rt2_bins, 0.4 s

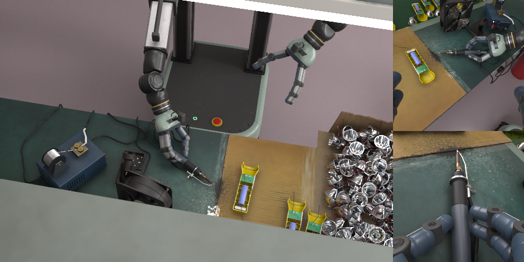R 733 -11 22, 59 50 -64, 80 -50 34, 19, tips 0 -15 145, 12 21 146, -12 21 146. L 583 233 261, 52 -56 -65, -67 -73 9, 126, tips 0 75 145, 12 -74 147, -12 -74 147. Camera 1674 166 1501, -57 -8 -81, -18 98 3

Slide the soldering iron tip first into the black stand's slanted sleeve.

0 128 128 128 128 128 128 231 128 132 126 128 125 127 128 125 127 128 128 128 128 128 128 0 128 128 128 128 128 128 128 128 128
